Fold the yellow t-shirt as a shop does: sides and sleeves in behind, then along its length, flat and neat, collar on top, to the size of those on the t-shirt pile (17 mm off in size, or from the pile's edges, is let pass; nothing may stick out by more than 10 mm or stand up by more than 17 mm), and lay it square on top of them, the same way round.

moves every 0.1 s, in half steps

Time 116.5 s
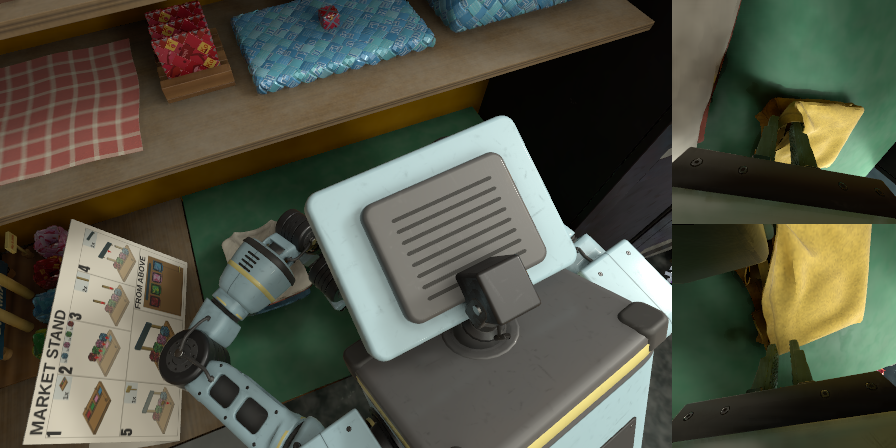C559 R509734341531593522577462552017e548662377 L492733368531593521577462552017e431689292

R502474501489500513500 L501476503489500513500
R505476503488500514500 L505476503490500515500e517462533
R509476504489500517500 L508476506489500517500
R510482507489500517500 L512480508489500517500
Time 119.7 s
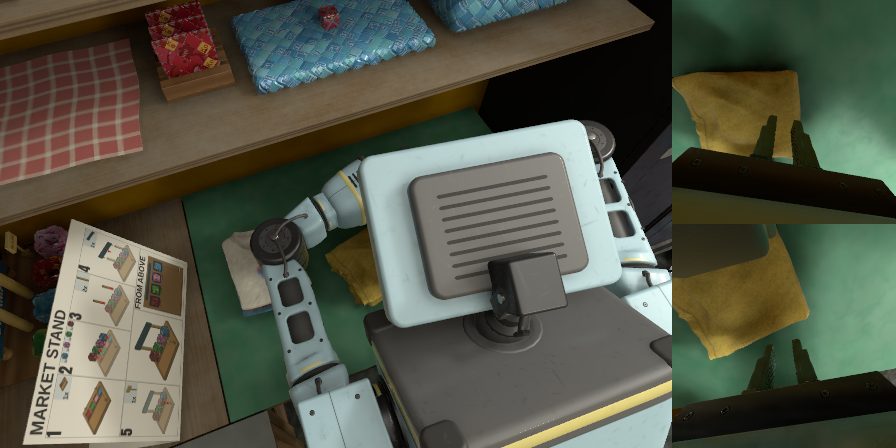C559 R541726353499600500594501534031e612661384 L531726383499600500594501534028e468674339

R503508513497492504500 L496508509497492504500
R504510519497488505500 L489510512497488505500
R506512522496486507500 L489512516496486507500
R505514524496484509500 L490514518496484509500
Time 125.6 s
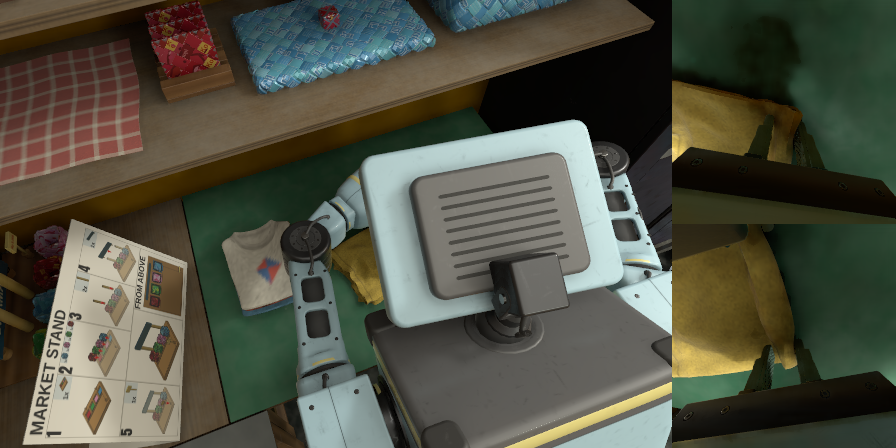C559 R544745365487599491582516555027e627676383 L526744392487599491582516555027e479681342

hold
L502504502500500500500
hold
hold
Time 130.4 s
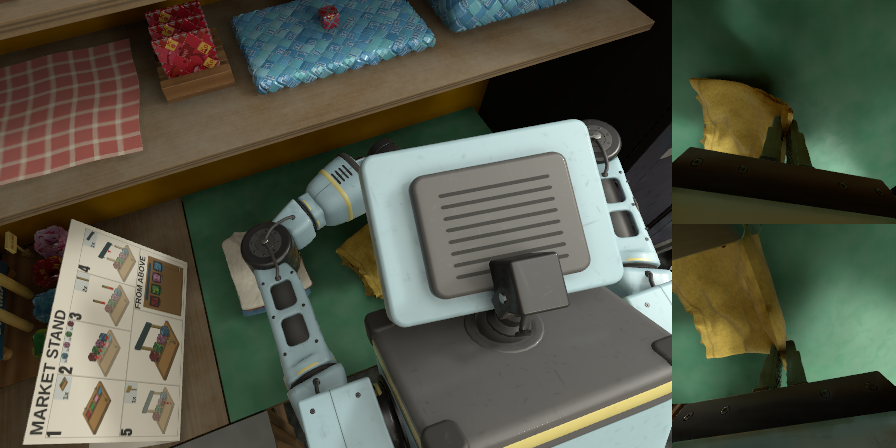C559 R543725364506600504583493556008e614661384 L524725391506600504583493556008e463675337

R502478500504500493500 L502476502505500495500
R500472502506498491500 L502472500506500493500
R502466502506498491500 L502468500506498491500
R504462503506498489500 L502462502506498489500
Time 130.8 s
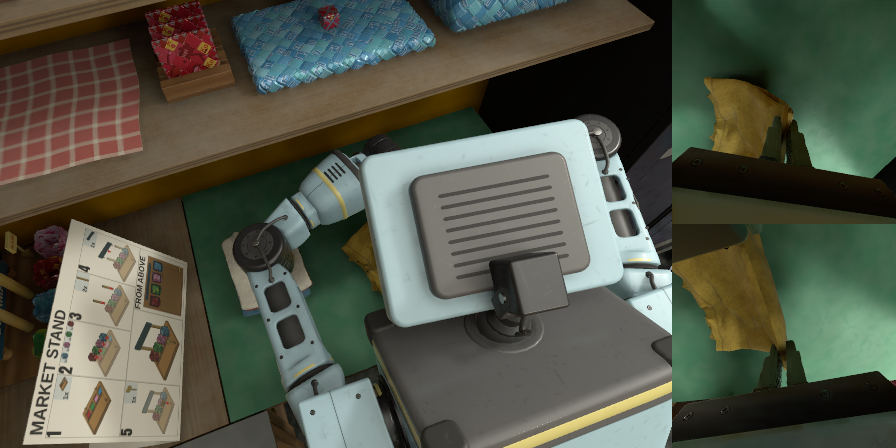C559 R543719364512599508582486556008e611656383 L525718391512599508581485556008e461673336

R505458505509498488500 L501456504509498488500
R505456507511498486500 L501454504509496486500
R505454507511496484500 L501454506511496486500
R507454507510494484500e480458486 L501456506511496486500
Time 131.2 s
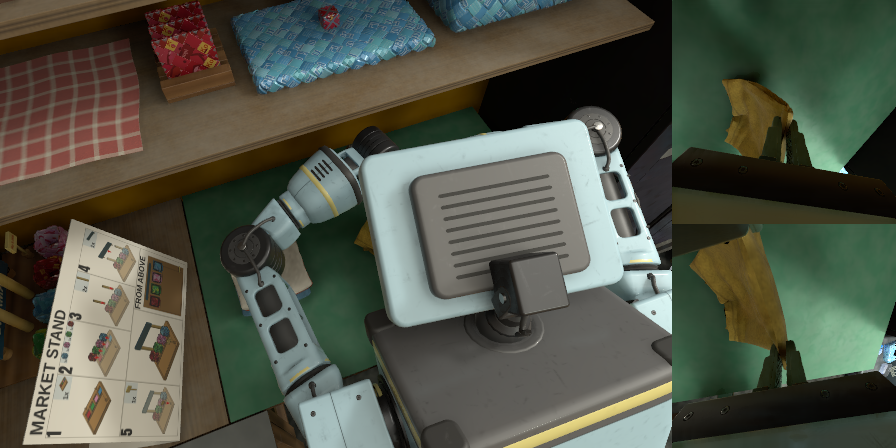C559 R544709366522596516578473557008e607649381 L525708392522596516578473556008e456671334

R506458509509494486500e486446481 L501460506511494484500
R506462511511494486500e482442476 L503462507511494484500
R508464512513494484500e480458479 L500464508511494486500
R507468514511494484500e483466482 L500468510511492486500
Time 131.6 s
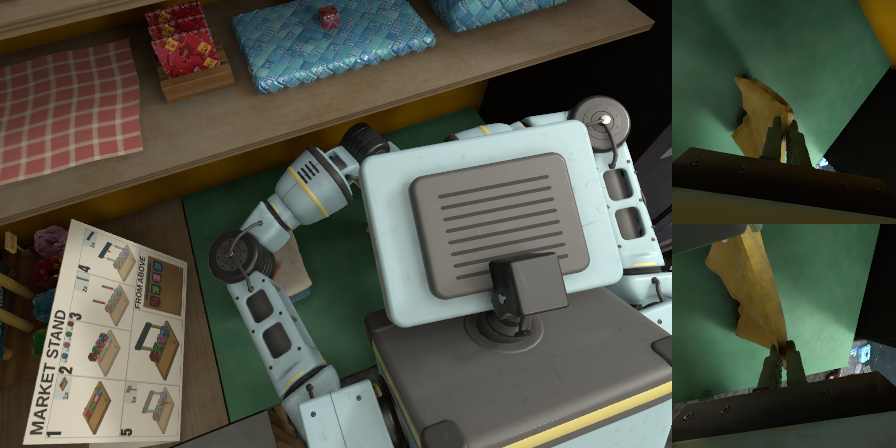C559 R546701368532591525571459557008e603638376 L525700394531592525572460557008e452670331

R507474516511492484500e484464480 L500474510513492484500
R507476518513490484500e484460476 L500478512513492484500
R508478522513490484500e490466480 L497480516513488486500
R508480530513488486500 L496480520513486486500
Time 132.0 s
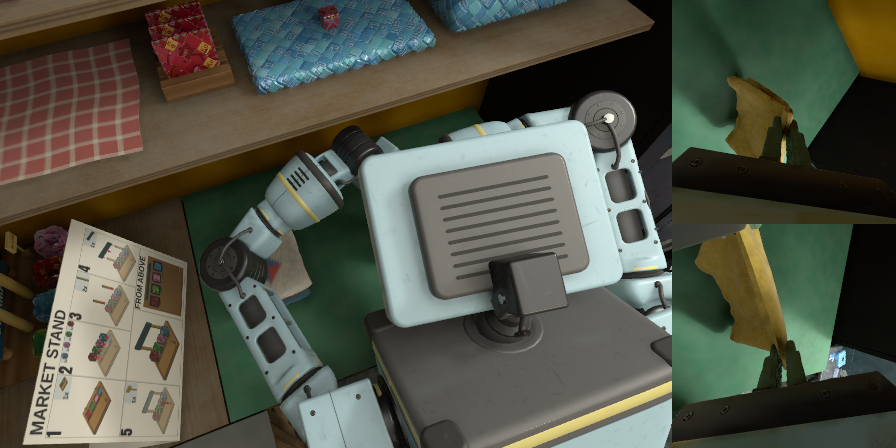C559 R547695373539584536562446558008e600631372 L525695397539585537562447558008e448671329

R508482538513484486500 L497482526513484484500
R510486543513482484500 L494486529515482485500
R509486547515480485500 L492486531515480487500
R508484551517480487500 L491486533517480487500
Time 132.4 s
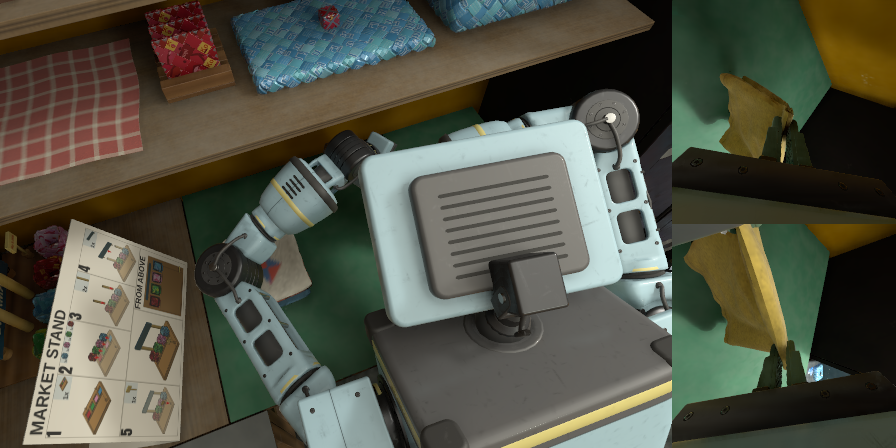C559 R549692383542575551547434559008e599629371 L524691403541576551547434559008e445673327

R505486554517478489500 L490486537517480489500
R505488556517478489500 L488488538517478489500
R502488558517478489500e509490496 L488488538517478489500
R499488555517480489500e507490495 L486488536517478489500
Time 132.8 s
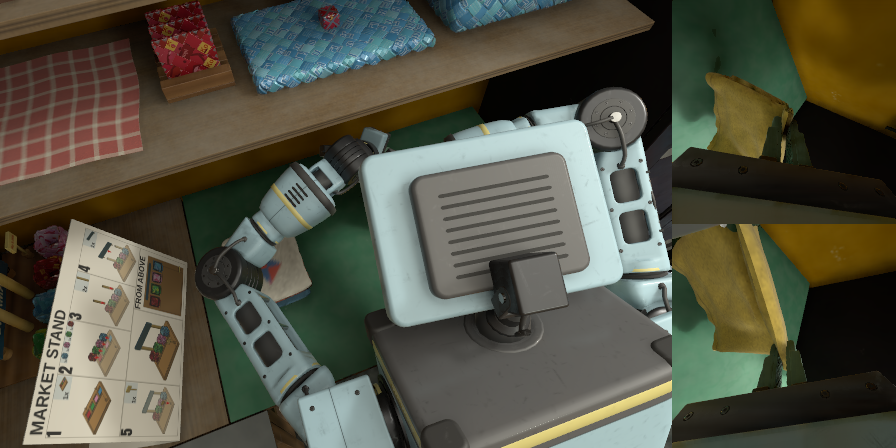C559 R550689395538565566532424557008e602627370 L522689411538565566532424556008e445676326

R495486552516480491500e507494497 L485488534518480491500e498504498
R493486552516482491500 L483488533518482493500
R492488549518484493500e505506505 L479486530516482493500
R487488544518484493500e503510507 L478488528516484493506
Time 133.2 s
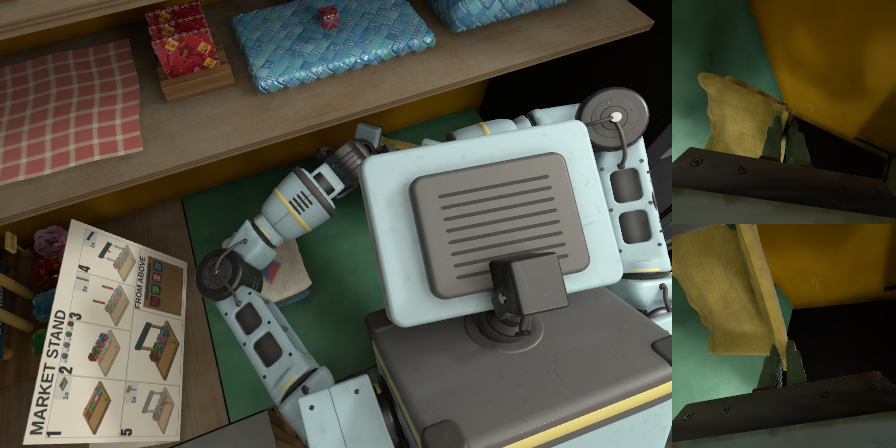C559 R548686406532554578520416550008e603627370 L518686418532554578520416550008e445677326

R481488543516484493500e496504501 L474486527518484493500
R475488542515486495500 L468486526517484495500
R472486539517486495500 L464486525515486495500
R465488540517486495500 L460488526515486495500
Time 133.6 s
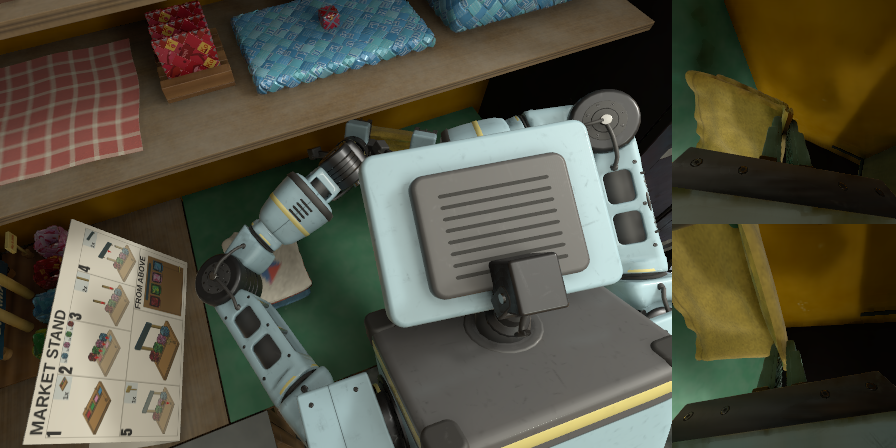C559 R542683415525542587511409541008e601628370 L511683424525543587511410541008e444681325

R461488539515486495500 L456490524515486497500
R457488538515486497500 L452488523517486497500
R456488536515488499500 L449488520517486497500e488512487
R454490533515488497500 L449488520515488497500
